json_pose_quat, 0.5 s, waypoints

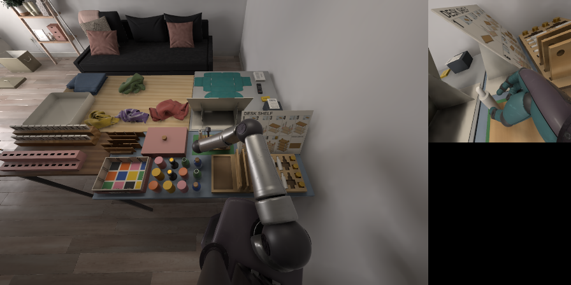R 548 317 80, 86 5 -50, 6 -100 0, 16, tips 15 25 124, 16 68 125, 7 43 74, -10 40 66, -21 39 60. Camera 7 183 868, 49 20 -85, 38 -92 0
{"arm": {"position": [0.548, 0.317, 0.080], "rotation": [0.014, -0.867, -0.024, -0.498], "gripper": 0.016, "thumb": [0.015, 0.025, 0.124], "index": [0.016, 0.068, 0.125], "middle": [0.007, 0.043, 0.074], "ring": [-0.010, 0.040, 0.066], "little": [-0.021, 0.039, 0.060]}}

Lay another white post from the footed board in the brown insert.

{"arm": {"position": [0.571, 0.317, 0.067], "rotation": [0.017, -0.865, -0.027, -0.501], "gripper": 0.023, "thumb": [0.015, 0.020, 0.124], "index": [0.016, 0.073, 0.125], "middle": [0.006, 0.043, 0.073], "ring": [-0.010, 0.040, 0.065], "little": [-0.021, 0.039, 0.059]}}
